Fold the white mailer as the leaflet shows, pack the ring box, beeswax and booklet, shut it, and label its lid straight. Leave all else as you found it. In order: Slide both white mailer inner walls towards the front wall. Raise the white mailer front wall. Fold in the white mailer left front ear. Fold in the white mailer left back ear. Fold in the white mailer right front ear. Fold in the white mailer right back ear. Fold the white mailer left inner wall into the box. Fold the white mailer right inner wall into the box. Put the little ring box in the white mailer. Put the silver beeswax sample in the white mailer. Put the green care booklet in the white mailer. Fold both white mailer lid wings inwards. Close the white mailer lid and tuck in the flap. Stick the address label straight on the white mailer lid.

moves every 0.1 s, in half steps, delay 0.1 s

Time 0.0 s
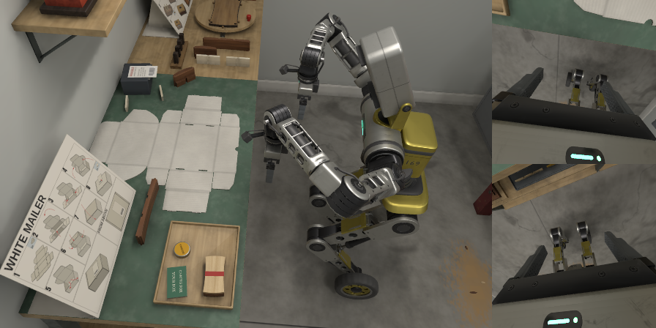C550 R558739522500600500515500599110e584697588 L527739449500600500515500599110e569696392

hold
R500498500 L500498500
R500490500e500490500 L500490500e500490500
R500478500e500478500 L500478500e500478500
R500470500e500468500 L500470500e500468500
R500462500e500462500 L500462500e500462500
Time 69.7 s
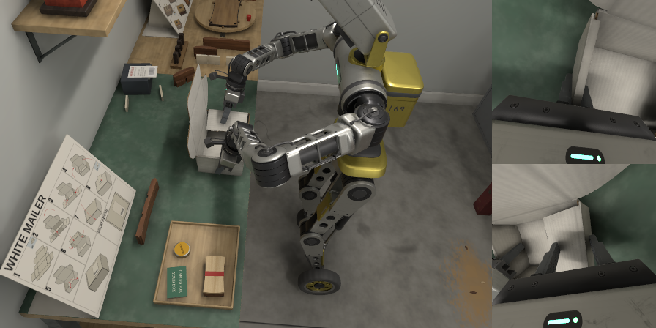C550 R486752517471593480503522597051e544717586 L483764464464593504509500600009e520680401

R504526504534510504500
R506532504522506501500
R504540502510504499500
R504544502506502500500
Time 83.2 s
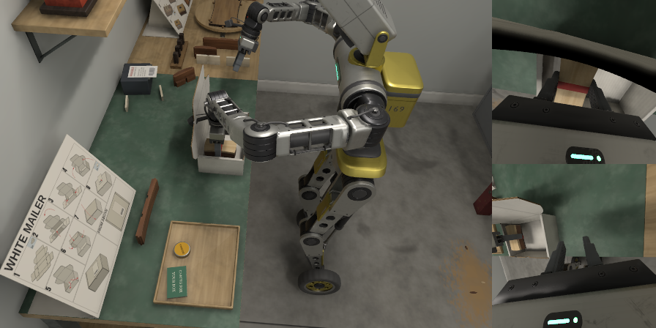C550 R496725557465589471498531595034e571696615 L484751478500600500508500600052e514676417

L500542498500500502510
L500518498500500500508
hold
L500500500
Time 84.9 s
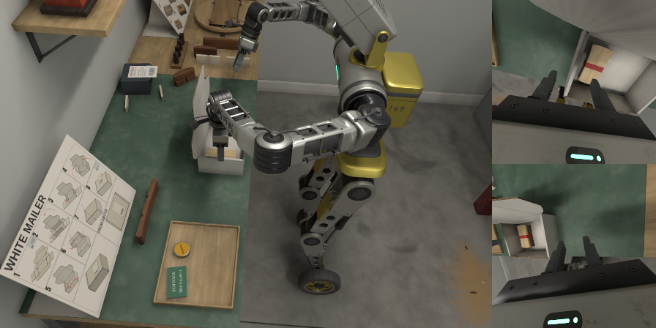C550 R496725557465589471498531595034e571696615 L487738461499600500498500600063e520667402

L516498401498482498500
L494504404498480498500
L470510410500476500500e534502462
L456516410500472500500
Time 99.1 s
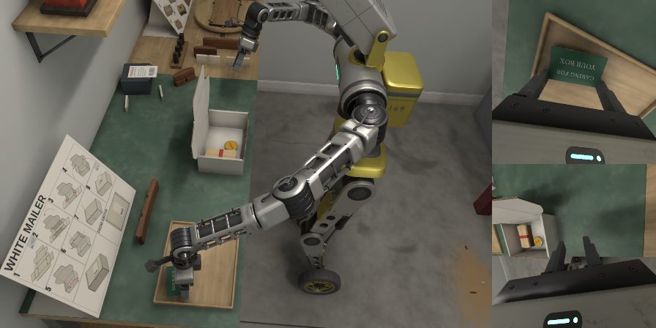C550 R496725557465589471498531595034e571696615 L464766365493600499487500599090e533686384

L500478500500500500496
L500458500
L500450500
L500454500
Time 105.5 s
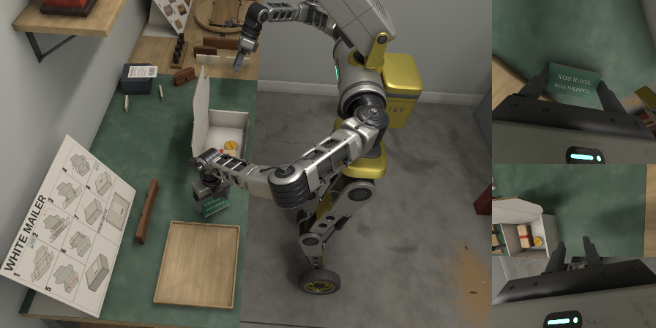C550 R496725557465589471498531595034e571697615 L481763429500600500584500554090e530679386

L500462500
L500480500
L500492500
hold
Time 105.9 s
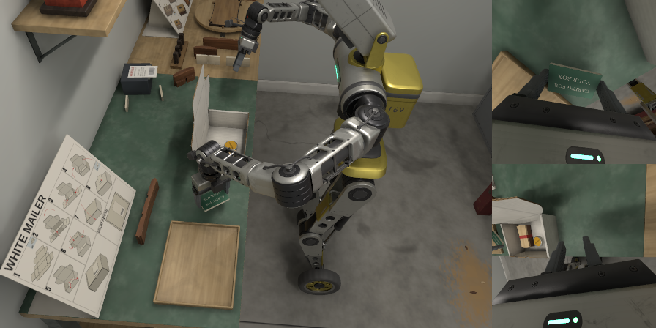C550 R496725557465589471498531595034e571697615 L481756429500600500584500554090e531676385

hold
hold
L509462511500516500500
L519428523500532500500
L526430530500538500500e506468496
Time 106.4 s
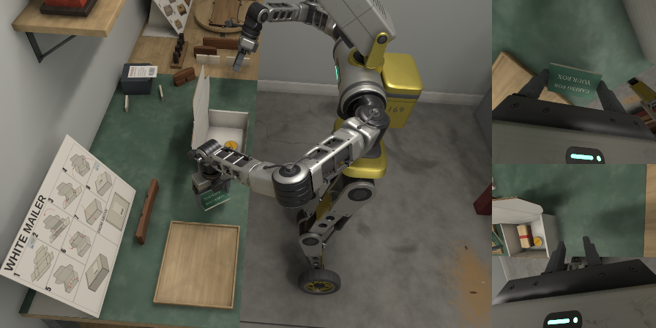C550 R496725557465589471498531595034e571697615 L481753430500600500587500550090e532675384

L528456532500538500500e502474500
L526472532500538500500
L526478536500536498500
L520484557500528500500
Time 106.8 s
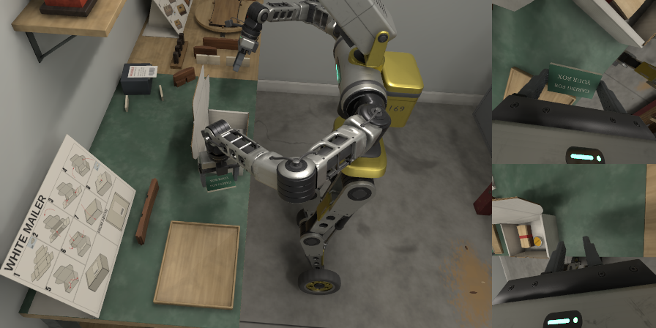C550 R496725557465589471498531595034e571696615 L487742437500600500597500524090e533669384

L511492579500520500500
L506498598500514500500
L503500608500510500500e448494575
L503502610500508500500e449492587
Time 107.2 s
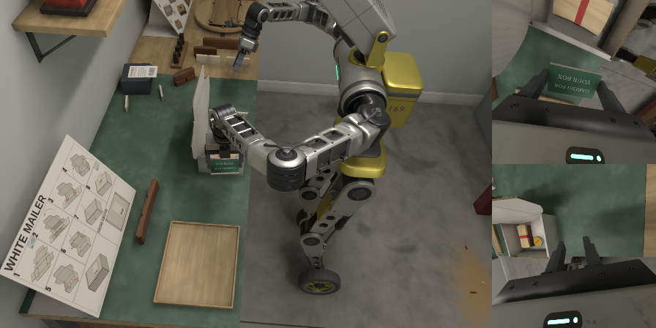C550 R496725557465589471498531595034e571696615 L490740453500600500600500507090e526669392

L501502610502508500500
L501502612502508500500
L501502610500506500500
L501500610500508500500e474506600
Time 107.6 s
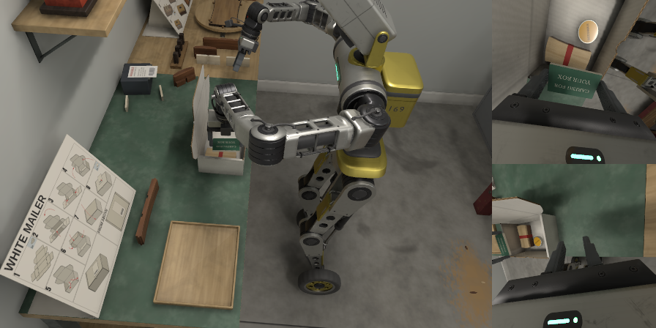C550 R496725557465589471498531595034e571697615 L490740477500600500600500501090e516668411

L501504610502508500500e482506599
L500512606502508502500e490510597
L502526594500508502500
L502552562500506500500
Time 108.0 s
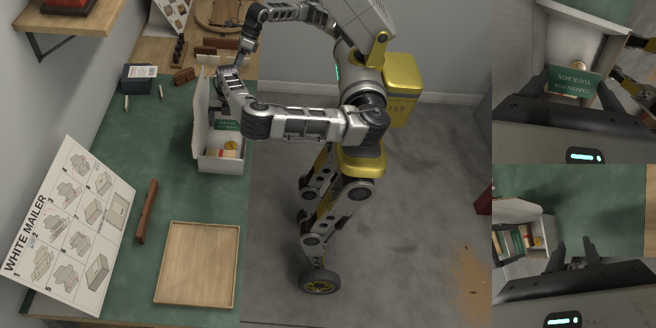C550 R496725557465589471498531595034e571696615 L490742500500600500600500495090e512670433

L502578530
L500592508502502502500
L500588500
L500566500e505534510
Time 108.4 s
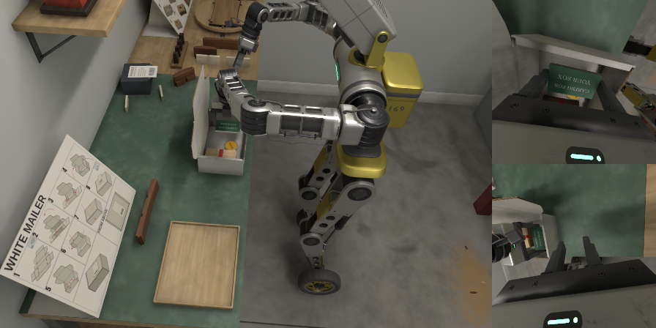C550 R496725557465589471498531595034e571696615 L491756509500600500600500492090e512680443

L500542500500500500510e503518512
L500520500500500500508
hold
hold
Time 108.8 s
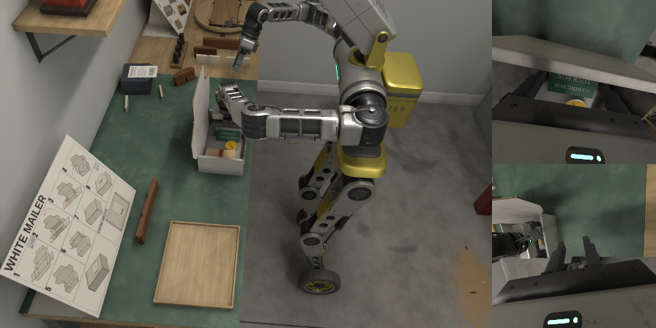C550 R496725557465589471498531595034e571696615 L491767509500600500600500492098e512686445

hold
hold
R494494494500488506500 L498474500
R485490491499474510500 L498446500
R483486489499470512500 L500428500
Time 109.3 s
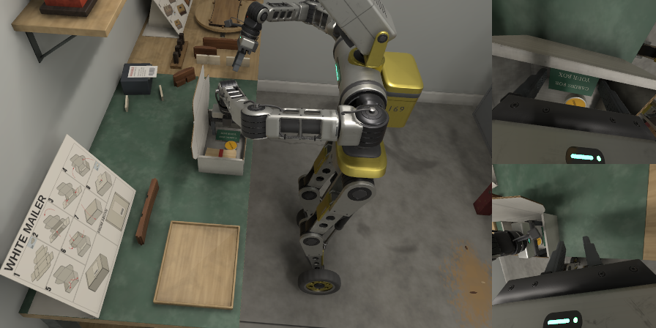C550 R495724557464588468491530595034e571697615 L491763509500600500600500492098e512685445

R485486489499470512500 L502422500
R485486489499470512500 L500418498e499450488
R483486489499470512500 L500420494500500500471
R485486489499470512500 L502432464
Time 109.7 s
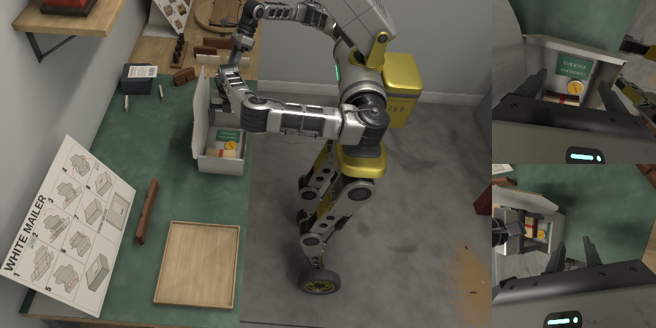C550 R491722554465584459467530590034e569698614 L491746509500600500600500492098e511675442

R485488489499470512500 L504446428500500500460
R485488487499470512500 L504454410500500498480
R485486487497470512500 L502454410500500498496e513468413
R485486491497470514500 L501454412502500500500e521466411
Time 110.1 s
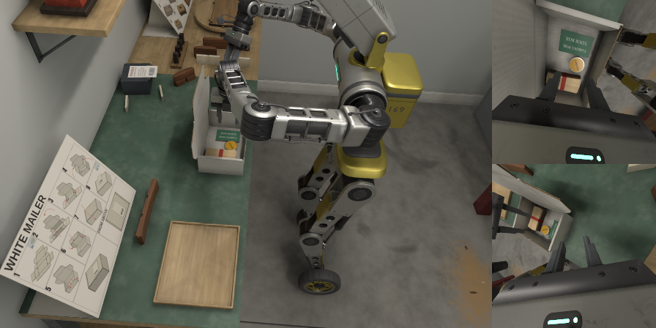C550 R488719552468581451445527579034e566699612 L491734494500600501600500492046e512668428

R485486491499470514500 L497452412504500500497
R485488489499470512500 L497454412504500498500
R485488489499470512500 L495452412504500498497
R487488489499470512500 L497452412
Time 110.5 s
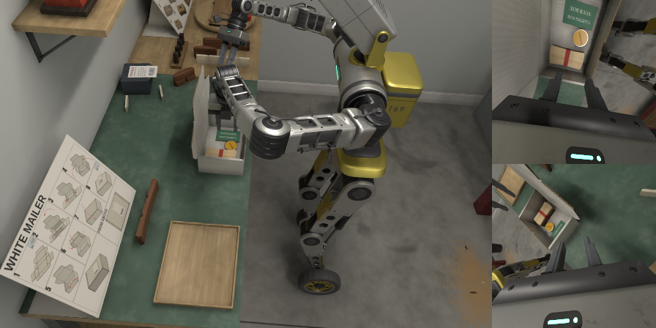C550 R485716550472577442427522564034e562700610 L491724475500600504600500492040e518662409

R487488489499470512500 L493454412504500500497
R483494489499470512500 L469458422506500500500e535492448
R481500489499470512500 L444464433508500498500e522494471
R477508489499470512500 L430468444508500498500
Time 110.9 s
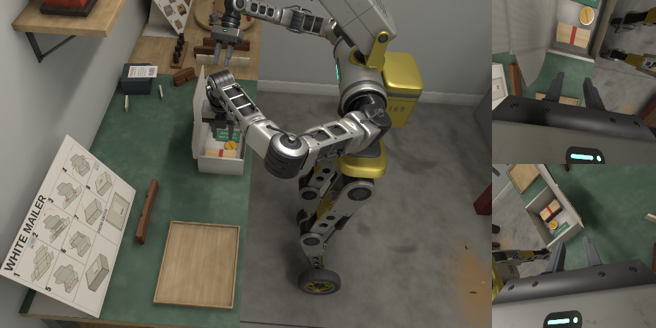C550 R482714548478574437414516548034e556702606 L488715459500600507600501492037e526660394

R475512489499470512500 L427472458508500500500
R475512487499470512500 L422484495506500500500
R475512489499470514500 L420496527504500500497
R475514491499472512500 L448500529
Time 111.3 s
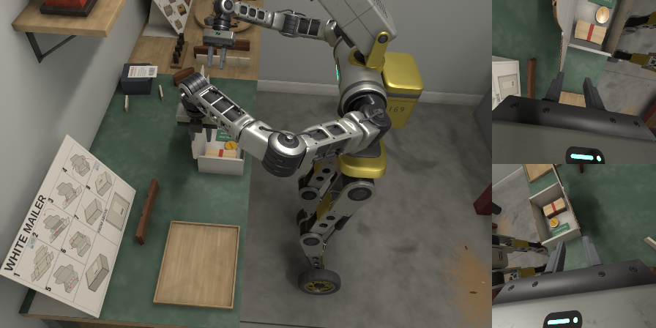C550 R477716545487572432404508527034e549703601 L472710451502599513600500492037e525661396

R479514491499474510500 L481502513
R487506491500482508500 L498500502
hold
hold
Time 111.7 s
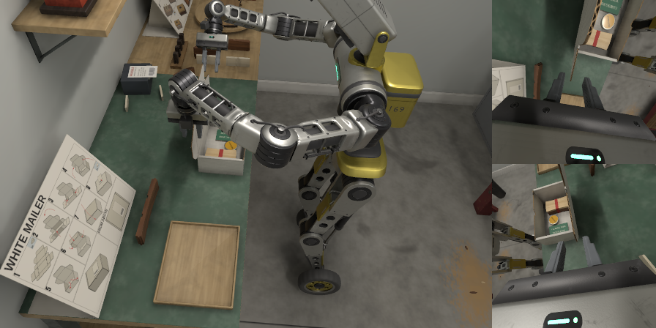C550 R473718543494571429400501509034e543703595 L466710454502599514600499492034e521661402

hold
hold
hold
R495518482500500498495 L498524502500500500494
R492536462500500498488 L496548504500500498488e494514504
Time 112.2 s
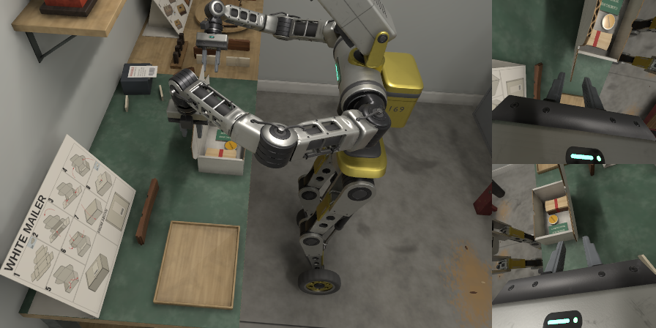C550 R473718543494571430400500509034e543703595 L466710455501599514600500492034e521661402

R491546452500500496500 L494560504500500496500
R493540458500500496500 L494554506500500496500
R496524474 L498534504
hold
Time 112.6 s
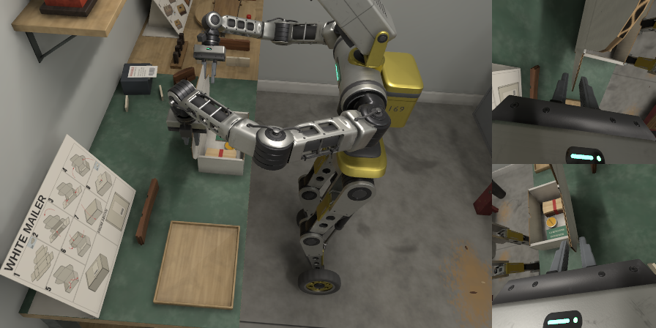C550 R471726536496571429400502508022e541707591 L465719455503599514600498492022e519666403

R500500500
R500500502500500500478 L500500500500500500478
hold
R500500500
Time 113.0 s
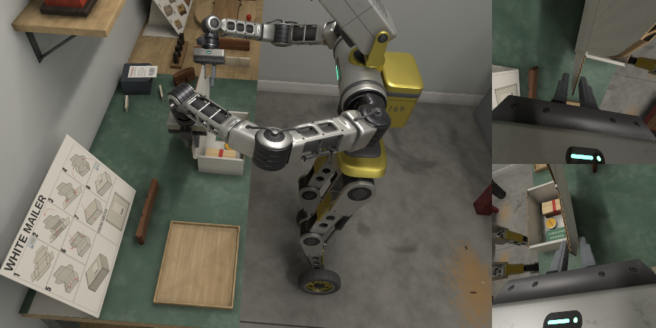C550 R471728534496571429400503508017e541707590 L465722456504599514600497492005e519666404

hold
R502500500500502500500 L502500500500498500500
R508500498500516502500 L508500502500484500500
R514500495500530502500 L514500501500470502500
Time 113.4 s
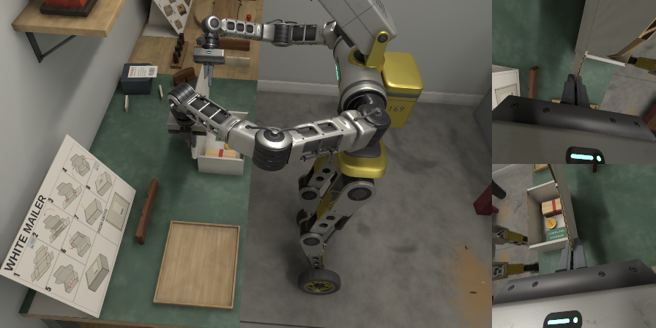C550 R471728534496571429400503509002e541707590 L465722456504599514600497492002e519666403

R518500495500536504500 L518500503500464504500
R518500493500536504500e546508537 L518500503500462502500
R518500493500536502500 L516500505500462502500
R515500491500536500500 L516500505500462500500e509490487
